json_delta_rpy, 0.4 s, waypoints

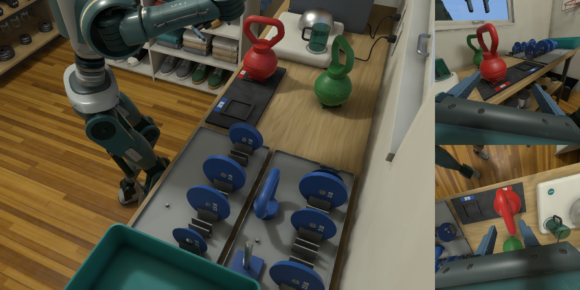R 568 -152 1155, 0 0 -100, 74 68 0, 47. L 468 55 973, 12 -99 -9, -93 -8 -35, 110. Base. Camera -66 -1175 1712, 28 63 -72, 92 -40 0

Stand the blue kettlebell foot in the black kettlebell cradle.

{"right": {"position": {"x": -0.3, "y": -0.8, "z": 0.1}, "rotation": {"roll": -0.1, "pitch": 0.1, "yaw": 0.0}}, "left": {"position": {"x": 0.1, "y": 0.2, "z": 0.1}, "rotation": {"roll": 0.1, "pitch": 0.0, "yaw": 0.5}}, "base": {"forward": -17.7, "left": -31.9, "turn_left": -2.7}}
